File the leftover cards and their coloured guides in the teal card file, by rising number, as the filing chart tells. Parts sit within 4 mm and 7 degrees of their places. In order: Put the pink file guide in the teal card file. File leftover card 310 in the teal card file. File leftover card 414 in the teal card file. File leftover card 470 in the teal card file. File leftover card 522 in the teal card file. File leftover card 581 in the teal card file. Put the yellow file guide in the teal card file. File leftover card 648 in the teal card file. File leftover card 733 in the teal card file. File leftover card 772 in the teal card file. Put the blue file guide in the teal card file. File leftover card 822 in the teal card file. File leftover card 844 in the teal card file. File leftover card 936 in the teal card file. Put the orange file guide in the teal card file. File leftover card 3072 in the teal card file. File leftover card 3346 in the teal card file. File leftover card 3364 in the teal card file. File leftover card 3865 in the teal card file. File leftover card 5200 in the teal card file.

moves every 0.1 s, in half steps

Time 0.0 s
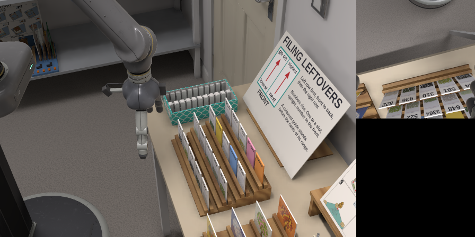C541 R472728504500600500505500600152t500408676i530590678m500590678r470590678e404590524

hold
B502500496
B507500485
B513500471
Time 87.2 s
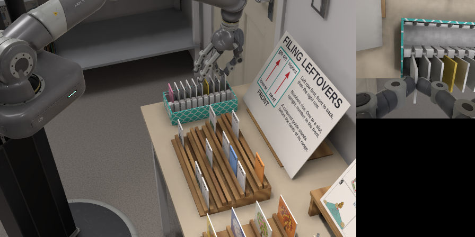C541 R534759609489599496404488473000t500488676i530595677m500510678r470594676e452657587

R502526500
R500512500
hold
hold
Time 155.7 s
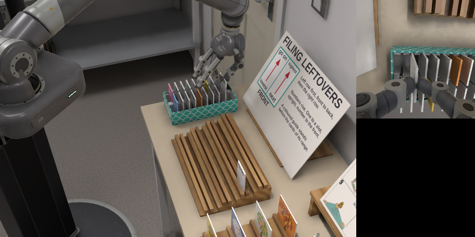C541 R533752593489599497404489473000t500488675i530600675m500510677r470594677e450645585

R501536504500500502500
R503544503
R502538500498500502500
R500526500
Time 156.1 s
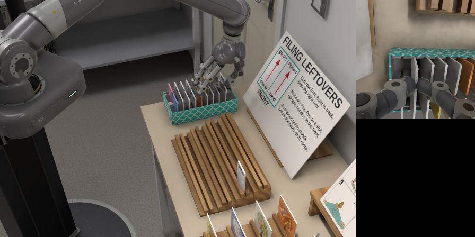C541 R533761593488599497405487473000t500488675i530600675m500510677r470594677e452651585

R500514500
R500504500
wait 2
Rt500507498m500490496
R502498500t500502499m500496499
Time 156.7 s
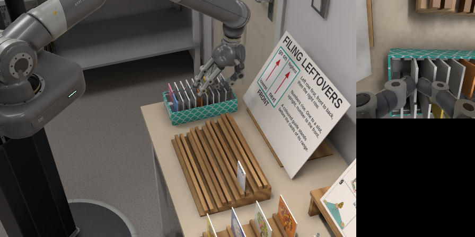C541 R533763593488599497405487473000t500488675i530600675m500510678r470594677e453652585

R502496502t500499500m500501500
R502490500t500498500m500502500
R502474498t500496500m500502499
R502456491t500495500m500503499
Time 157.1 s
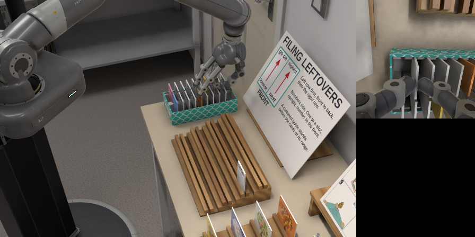C541 R534760593488599497404487473004t500486676i530600675m500513678r470594677e452651585

R501448465i500507496r500509496
R502446434t500497500i500514491m500503500r500517491e499454484
R505458409t500498500i500518488r500523486e506460478
R507472398i500516488r500519487e512466471
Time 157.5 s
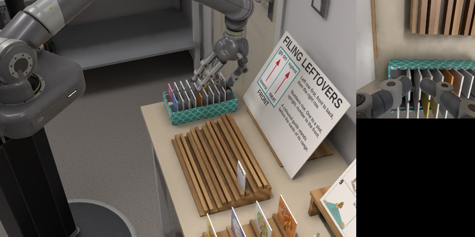C541 R534749580488599497404488473011t500482676i530613667m500516678r470610668e452641581

R506486394t500499500i500511491e518474468
R506490394r500507494
R505490392i500505496r500504496
R505490392r500503497
